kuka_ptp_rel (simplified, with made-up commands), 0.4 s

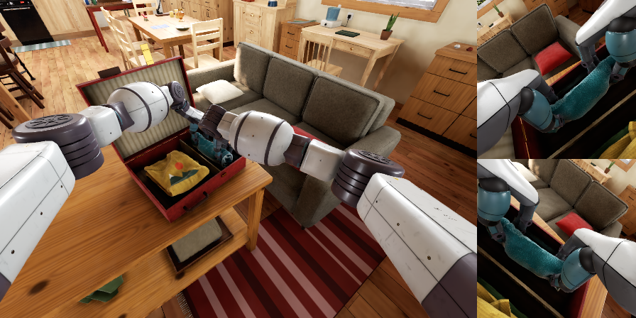R joints 87 13 -77 75 36 -87 95, 827 69 842, -9 17 -98, 83 -53 -16, 12, tips 20 37 154, 30 70 155, 6 68 154. L joints 98 21 -89 38 108 -59 -45, 933 175 842, -16 9 -98, -57 81 17, 13, tips 22 -36 155, 29 -70 156, 6 -68 155. Torso joints 485. Base. Head 0 45. Camera 190 1 1452, 71 0 -70, 0 -100 0

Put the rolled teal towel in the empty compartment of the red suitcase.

R: PTP_REL {A1 0.37, A2 -0.21, A3 -0.68, A4 -1.56, A5 1.29, A6 1.49, A7 -0.44}
R: GRIP(0.0)
L: PTP_REL {A1 -0.17, A2 -1.89, A3 0.09, A4 -3.52, A5 -0.11, A6 -0.79, A7 -1.19}
L: GRIP(0.0)
L: SET_middle({middle_x 0.5, middle_y -0.3, middle_z 0.9})
SET_torso({t1 -1.9})
